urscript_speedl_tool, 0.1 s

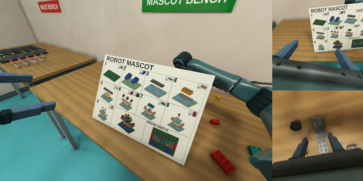R 242 366 530, 20 94 27, 81 -1 -58, 58. L -245 159 227, 46 42 78, 76 28 -59, 110. Base. Camera 415, 0 57 82, 100 0 0

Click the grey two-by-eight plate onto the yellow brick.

speedl(in_tool([-0.008, 0.016, 0.075, 0.00, 0.00, 0.00]), a=5) # right
rq_move(120) # right
speedl(in_tool([0.000, 0.000, 0.000, 0.00, 0.00, 0.00]), a=5) # left
rq_move(0) # left
set_base([0.000, 0.000, 0.00])
